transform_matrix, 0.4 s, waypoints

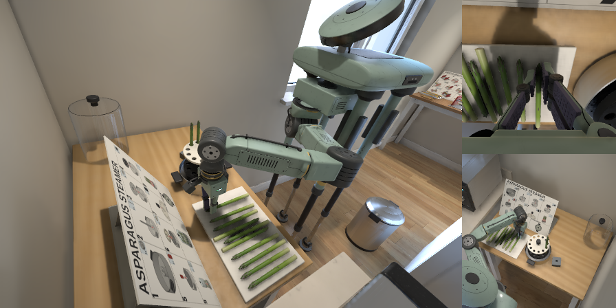R 713 157 885, -6 0 -100, 7 -100 0, 10. Base. Camera 925 543 1423, -45 -67 -59, -87 47 12
matrix: 0.996 0.071 -0.060 0.713 0.071 -0.997 0.000 0.157 -0.060 -0.004 -0.998 0.885; gripper: 0.010
base: 0.000 0.000 0.000

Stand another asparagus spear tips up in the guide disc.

matrix: 0.901 0.434 -0.029 0.713 0.428 -0.897 -0.114 0.147 -0.075 0.090 -0.993 0.966; gripper: 0.007
